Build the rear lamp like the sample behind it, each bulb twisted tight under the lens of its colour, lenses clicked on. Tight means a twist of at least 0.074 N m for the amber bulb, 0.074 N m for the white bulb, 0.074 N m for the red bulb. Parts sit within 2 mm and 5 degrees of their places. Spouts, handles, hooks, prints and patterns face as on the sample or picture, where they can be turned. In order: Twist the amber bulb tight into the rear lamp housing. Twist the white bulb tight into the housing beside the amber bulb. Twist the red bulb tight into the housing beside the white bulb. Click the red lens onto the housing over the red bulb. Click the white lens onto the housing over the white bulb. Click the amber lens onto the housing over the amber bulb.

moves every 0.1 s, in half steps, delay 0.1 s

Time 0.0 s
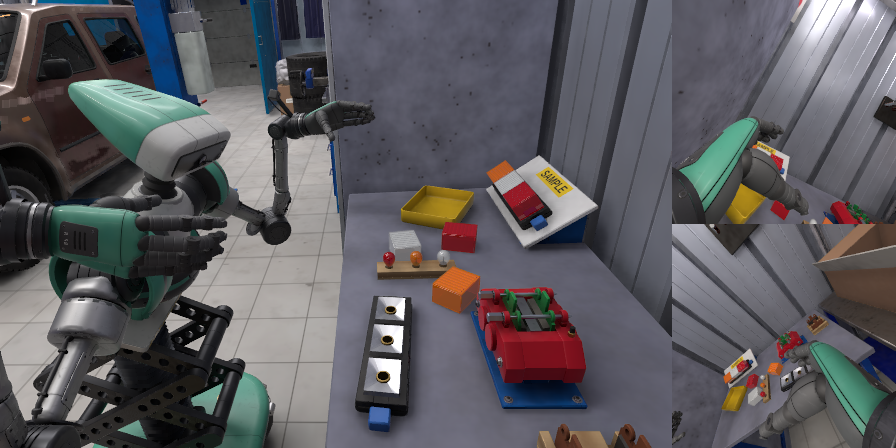C526 R451554371549527583583513446096t515488623i521606624m504606625r487607622l472604602e394622338 L504561509555516418421542456096t515512623i521394624m504394625r487393622l472396602e440648549

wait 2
Li501500500r500511501l500502501
Li502500500m501500500r500542494l502524507
Lm502500500r502564467l506554496
Lr503553448l507562468
Li501500500r502526452l504540454
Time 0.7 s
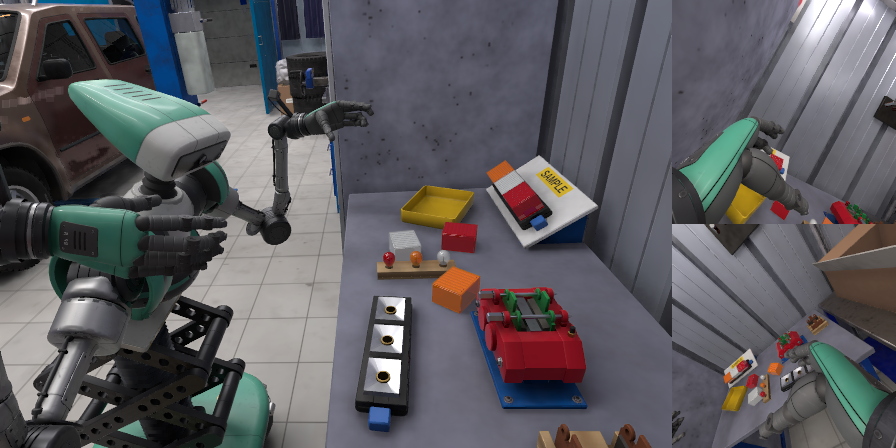C526 R451554371549527583583513446096t515488623i521606624m504606625r487607622l472604602e394622338 L504561509555516418421542456096t515512623i523395624m505394625r488435615l474421609e440648549

Ll502514464
Lr500500492
Li500502501r500499497l501499493
R502516501501500502500 L507500496506504500500t500494501i500509501m500506500
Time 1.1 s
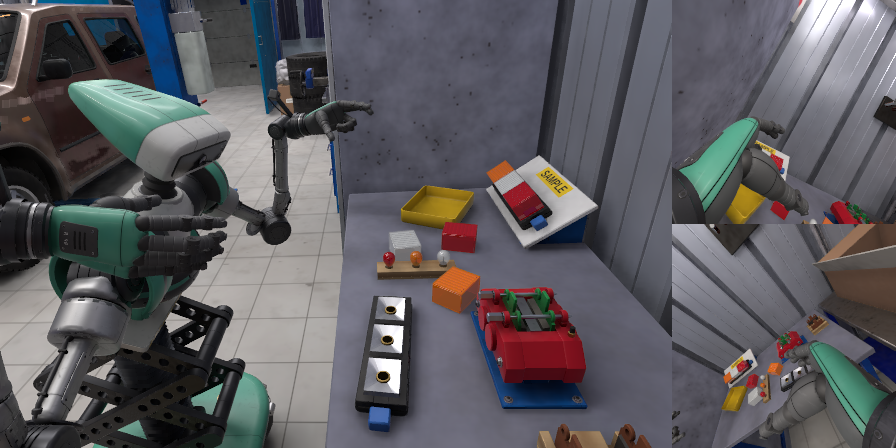C526 R451554371549527583583513446096t515488623i521606624m504606625r487607622l472604602e394622338 L504561509555516418421542456096t515512623i524395624m506394625r490460567l478462564e440648549

R509540503504498505500 L518504490517510501500t500489501i500514501m500512500
R519572507506496513500 L528510481532516501500t500489501i500512500m500512500
R530602510506494519500 L532514474546522499500t500488500i500510499m500512500
R536618510505492525500 L531518470552526499500t500487500i500511500m500512500
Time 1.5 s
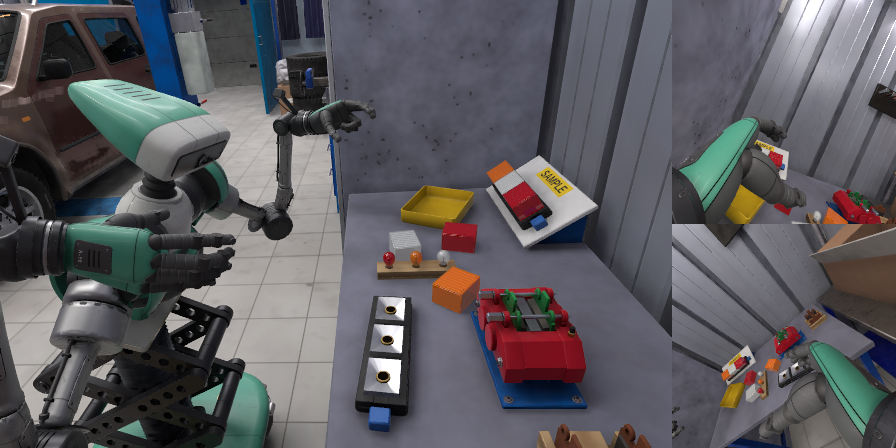C526 R452560372548526584584516447096t515488623i521606624m504606625r487607622l472604602e394629341 L507562508550523417419546464085t515504624i524406626m506402625r490459566l479461560e442644553

R538622509505492532500 L528522469552526501500t500487500i500512500m500512500
R536622508504492534500 L524524468554528501500t500487500i500513500m500512500
R531622505505494536500 L520528469554528501500t500488500i500510500m500512500
R523624506505494536500e443522525 L517530474552528501500t500490500i500505500m500507500
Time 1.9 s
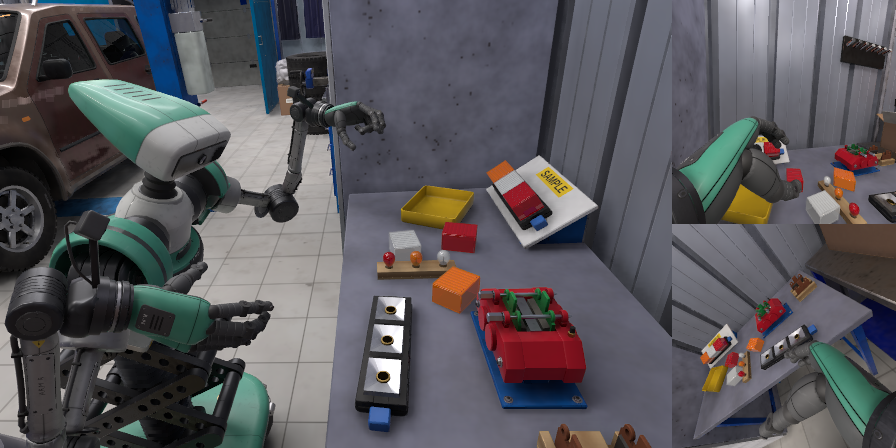C526 R460588375535532588580538454096t515488623i521606624m504606625r487607622l472604602e390642349 L513569501533558425415553503053t515488624i523421625m506418625r490459566l479461559e448631559

R516624506506496534500e432512524 L518532476552528501500t500498500i500503500m500505500
R512624505505500532500 L518532478552528501500t500498500m501503500
R509626503505502530500 L520534482552530501500t500499500i500502500
R507628504504502526500 L521538487551530504500t501489498i500506499m500506498r500500498l500500498
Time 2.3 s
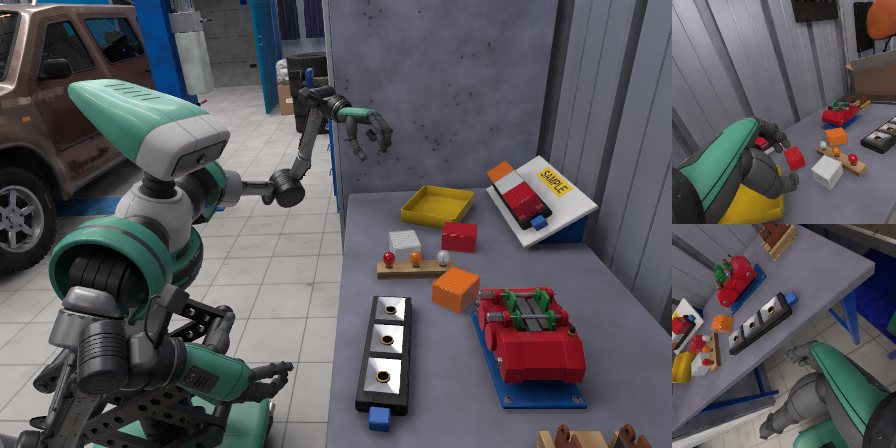C526 R463615376524534591570559459096t515488623i521606624m504606625r487607622l472604602e378647355 L517576496518583448419543540039t515481624i523427625m506426625r490459566l479461559e454619558

R496498501500500500500 L490488503489494499500t500498500i500501500m500501500r500501500l500501500
Lt500491498i500504499m500504499r500500499l500500499
Lt501487497i499506499m500506499r500500497l500500498
Lt501482495i499508498m499508497r500500497l501499497
